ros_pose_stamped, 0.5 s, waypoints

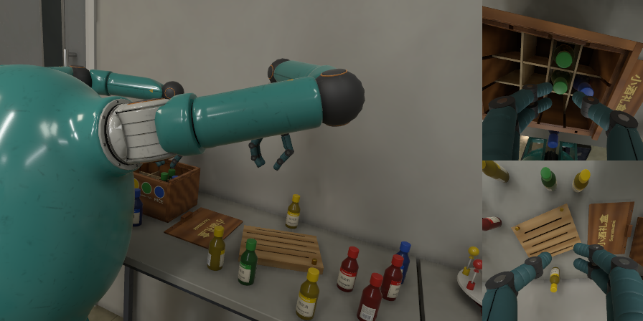R 394 -344 272, 0 0 -100, -1 100 0, 28, tips 0 -23 145, 12 22 146, -12 22 147. L 471 38 162, -4 0 -100, 15 -99 0, 26, tips 0 22 145, 12 -21 147, -12 -22 147. Base. Camera -456 -618 541, 88 37 -29, 42 -90 12
right_pose: {position: {x: 0.3935, y: -0.3435, z: 0.2722}, orientation: {x: -0.004, y: 1.000, z: 0.002, w: 0.001}}
right_gripper: {position: 0.0283}
right_thumb: {thumb_x: 0.0000, thumb_y: -0.0233, thumb_z: 0.1452}
right_index: {index_x: 0.0115, index_y: 0.0222, index_z: 0.1462}
right_middle: {middle_x: -0.0115, middle_y: 0.0221, middle_z: 0.1465}
left_pose: {position: {x: 0.4708, y: 0.0378, z: 0.1618}, orientation: {x: -0.997, y: -0.074, z: 0.021, w: 0.001}}
left_gripper: {position: 0.0262}
left_thumb: {thumb_x: 0.0000, thumb_y: 0.0217, thumb_z: 0.1454}
left_index: {index_x: 0.0115, index_y: -0.0214, index_z: 0.1465}
left_middle: {middle_x: -0.0115, middle_y: -0.0218, middle_z: 0.1471}
base: {forward: 0.0000, left: 0.0000, turn_left: 0.000}

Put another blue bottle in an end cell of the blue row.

right_pose: {position: {x: 0.3936, y: -0.3436, z: 0.2723}, orientation: {x: -0.004, y: 1.000, z: 0.002, w: 0.001}}
right_gripper: {position: 0.0285}
right_thumb: {thumb_x: 0.0000, thumb_y: -0.0234, thumb_z: 0.1452}
right_index: {index_x: 0.0115, index_y: 0.0224, index_z: 0.1461}
right_middle: {middle_x: -0.0115, middle_y: 0.0222, middle_z: 0.1465}
left_pose: {position: {x: 0.3182, y: 0.0315, z: 0.1694}, orientation: {x: -0.982, y: 0.118, z: 0.026, w: -0.145}}
left_gripper: {position: 0.0273}
left_thumb: {thumb_x: 0.0000, thumb_y: 0.0223, thumb_z: 0.1453}
left_index: {index_x: 0.0115, index_y: -0.0223, index_z: 0.1465}
left_middle: {middle_x: -0.0115, middle_y: -0.0225, middle_z: 0.1471}
